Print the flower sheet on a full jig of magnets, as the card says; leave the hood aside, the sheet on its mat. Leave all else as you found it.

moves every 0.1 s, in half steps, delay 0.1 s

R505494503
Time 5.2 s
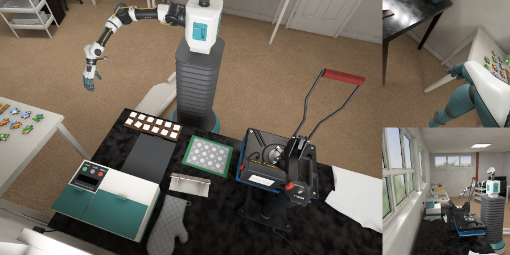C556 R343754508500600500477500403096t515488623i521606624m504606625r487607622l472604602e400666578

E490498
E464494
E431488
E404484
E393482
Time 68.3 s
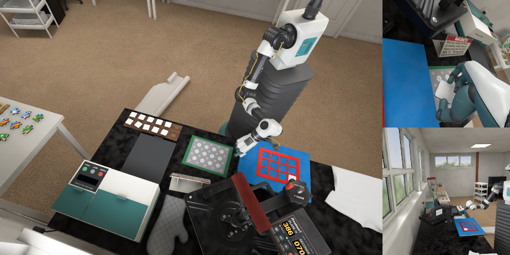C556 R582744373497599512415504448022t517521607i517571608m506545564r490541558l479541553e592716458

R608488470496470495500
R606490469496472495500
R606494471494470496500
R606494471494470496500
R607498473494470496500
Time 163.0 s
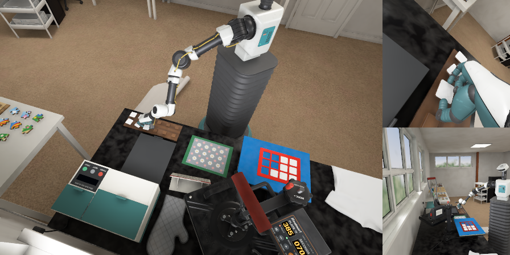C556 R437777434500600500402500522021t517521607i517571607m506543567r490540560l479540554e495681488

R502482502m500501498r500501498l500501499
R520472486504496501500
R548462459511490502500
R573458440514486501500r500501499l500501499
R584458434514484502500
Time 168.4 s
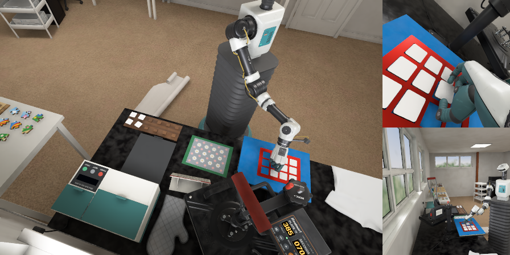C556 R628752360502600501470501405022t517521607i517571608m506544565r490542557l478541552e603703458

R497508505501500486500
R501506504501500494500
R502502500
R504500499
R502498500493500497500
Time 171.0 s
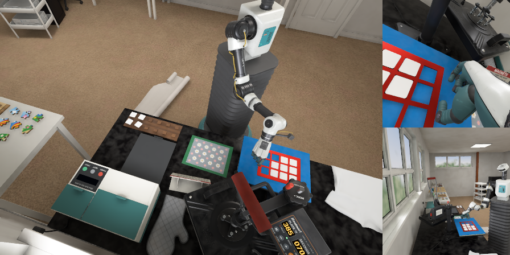C556 R600746366509600497449502414027t516518607i516576608m506544574r490540566l478539560e585715464

R392494531507524505500
R390498532505524505500
R390502532505524505500
R390506534505524505500
R392508533505524505500
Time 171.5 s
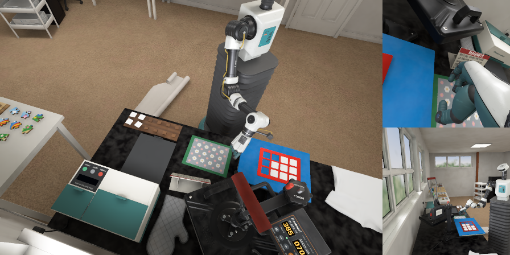C556 R574746373505600501433504425027t516518607i516576608m506544574r490540566l478539560e569718467

R393510535505522505500
R392512535505522505500
R393514535505522505500
R392514535503524506500
R395514537503524506500
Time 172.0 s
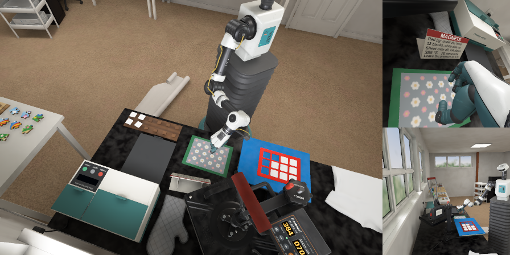C556 R543751383501600504418503442027t516518607i516576608m506544574r490540566l478539560e540716472

R395516539505522507500
R395516539505522507500
R395514539505522507500
R397514538503524508500
R396516541503524508500
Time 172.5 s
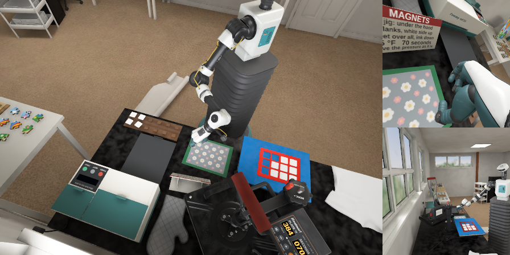C556 R515756393496600508408500461027t516518607i516576608m506544574r490540566l478539560e518705478

R398516542505524507500
R398514544505522505500
R400512546503524506500
R399512548503524506500
R401510550503524506500
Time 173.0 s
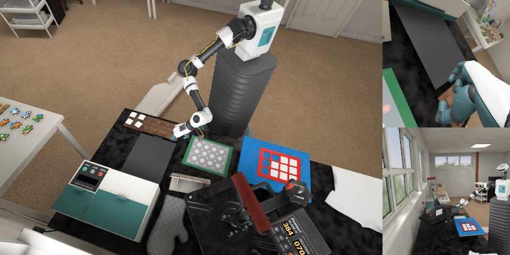C556 R491760404494599512402497479027t516518607i516576608m506544574r490540566l478539560e504692481

R400510552503524506500
R402508554501524506500
R403508558499524506500
R405506559499522504500
R406506565498524502500
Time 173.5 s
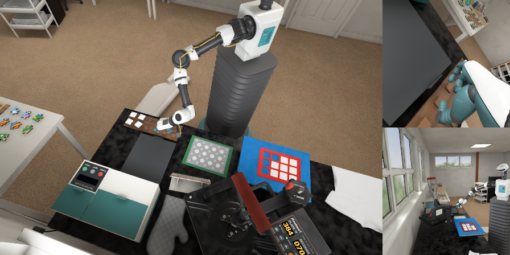C556 R462764419493599514400492502027t516518607i516576608m506544574r490540566l478539560e494673481

R411504569496524501500
R412504575494524501500
R416506578494524501500
R419506581492524499500
R426510588489522498500
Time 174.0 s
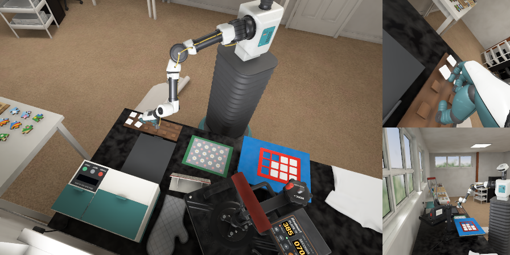C556 R439768438496599510403493524027t516518607i516576608m506544574r490540566l478539560e491664481

R431514593485522497500
R450516582485518495500
R469514556489512496500
R487510533494506499500
R500504512498504500500
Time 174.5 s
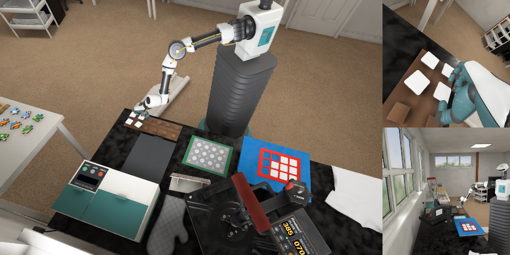C556 R427773455500600500407500537027t516518607i516576608m506544574r490540566l478539560e489666490

hold
hold
hold
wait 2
R504490501
R506488501
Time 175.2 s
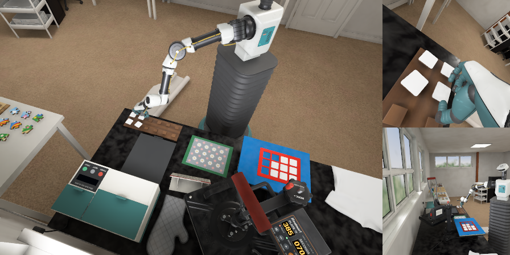C556 R427773455500600500407500538027t516518607i516576608m506544574r490540566l478539560e489667490

hold
R506492499
hold
hold
R504502501
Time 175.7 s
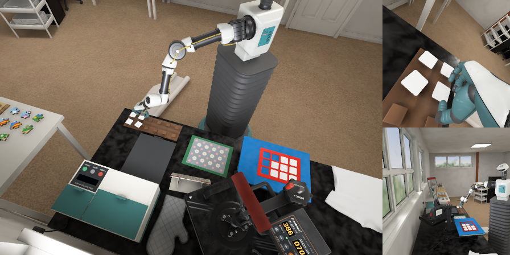C556 R427773455500600500407500538027t516518607i516576608m506544574r490540566l478539560e489666489

R504510501
R504514501
R504510501
R504506501
R504502501
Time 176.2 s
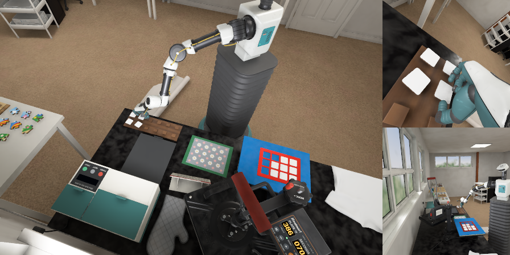C556 R427776455500600500407500538027t516518607i516576608m506544574r490540566l478539560e491673493

hold
hold
hold
Rt501505500i501495500
hold
Rt500505500i501495500
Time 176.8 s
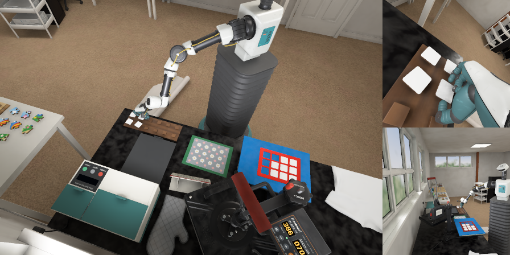C556 R427777455500600500407500538024t517520607i517574608m506544574r490540566l478539560e491674493

Rt499500500i500499500
Rt499500499i500498499m500500499l501500499
Rt500501499i500496498m500500497r500500497l501500497
hold
Rt501504499i501496499m500500497r500500497
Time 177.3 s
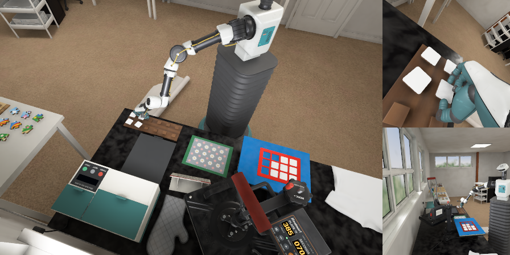C556 R427777455500600500407500538022t516521606i517571607m506544572r490540564l479539558e491674493

Rm500500497r500500497l500500498
Rm500500497l500500498
Rm500500497r500500497l500501498
hold
Rm500500497r500501498l500501498
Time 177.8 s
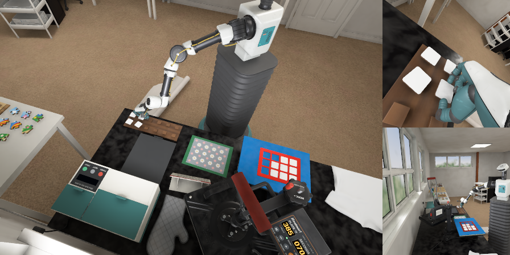C556 R427777455500600500407500538021t517521606i517572607m506544568r490540560l479540554e491674493

R504490499
R504482499
R520470486505494503500i500495499m500501499r499501499l500501499
R546462461516486507500
R573460440522480510500
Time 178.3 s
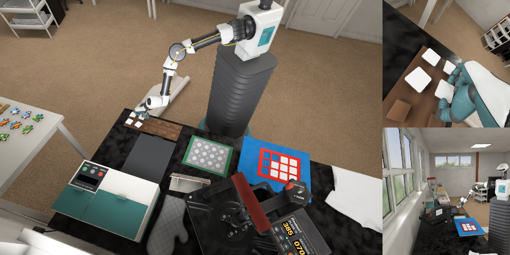C556 R431773452497600505406496533022t517521606i517572608m506545565r490542558l478541552e490667489

R587462432524478510500
R596464434522478510500
R597468440518478509500
R602472443513476506500
R603474449511476504500
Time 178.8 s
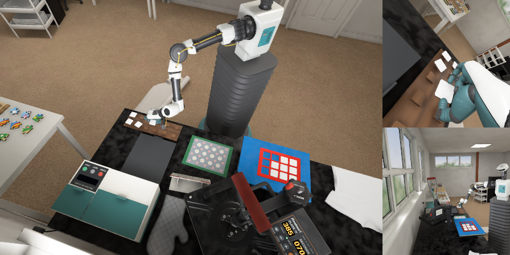C556 R451766437487597520402484515022t517521606i517572608m506545565r490542558l478541552e491665482

R605474453509478503500
R606476455506478499500
R606476457506478497500
R604478459504478497500
R606478459501478496500
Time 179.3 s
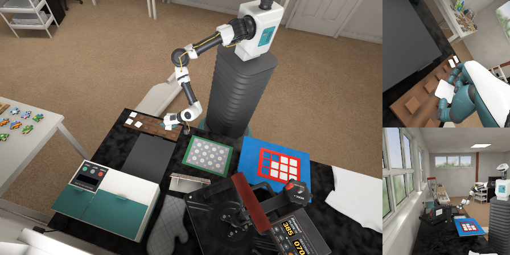C556 R480760424482596523402484492022t517521606i517572608m506545565r490542558l478541552e495679485

R604478459501478494500
R605476461501478494500
R607478461499476492500
R605478463499476492500
R605478463499476492500
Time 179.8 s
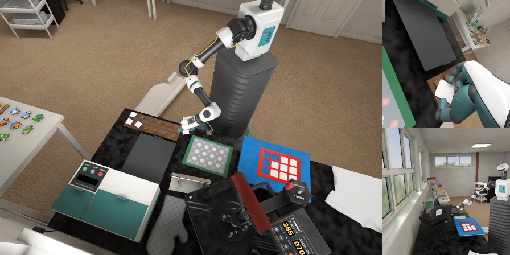C556 R504756414484597520404489474022t517521606i517572608m506545565r490542558l478541552e505696486

R607480463498478490500
R607482465496478491500
R607482465496476491500
R606482465497476492500
R608482465497476492500
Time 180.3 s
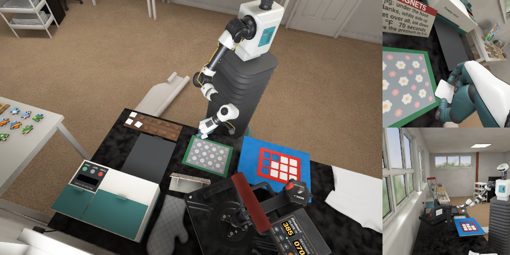C556 R534751403488598514412496453022t517521606i517572608m506545565r490542558l478541552e533717483

R608482465497478492500
R607482465496476491500
R606484465496476491500
R606486467495478493500
R606486467495478495500
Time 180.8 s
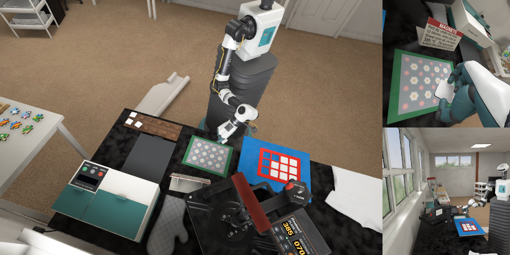C556 R562747394493599509424500436022t517521606i517572608m506545565r490542558l478541552e560723478

R606486467495476495500
R606488467497476492500
R606490467497476494500
R610492466495476495500
R610494468495476495500
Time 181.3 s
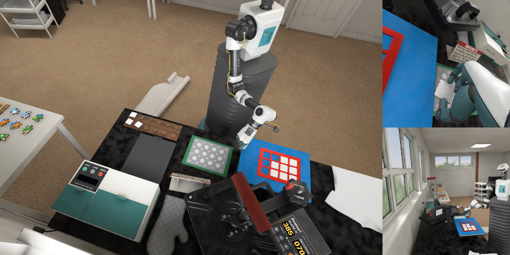C556 R590745384496600505439501421022t517521606i517572608m506545565r490542558l478541552e583720475

R609498471495476495500
R609502471497474496500
R609508471497474496500
R609512471495474495500
R605518473495474495500
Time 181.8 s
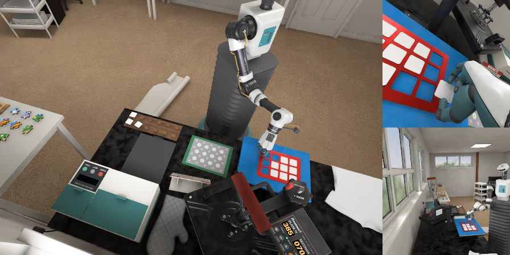C556 R618747376498600502459501409022t517521606i517571608m506545565r490542558l478541552e600713471

R588520478497478496500
R560520485498484498500
R531514492498492498500
hold
hold
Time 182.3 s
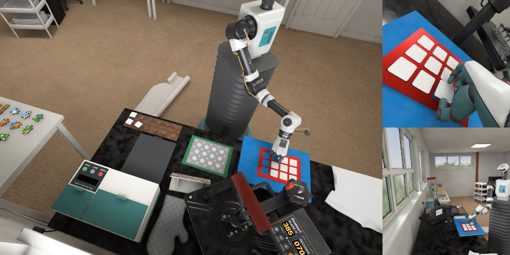C556 R632751372499600500470500405022t517521606i517571608m506545565r490542558l478541552e606709468

hold
hold
hold
hold
R500498502
R498500502
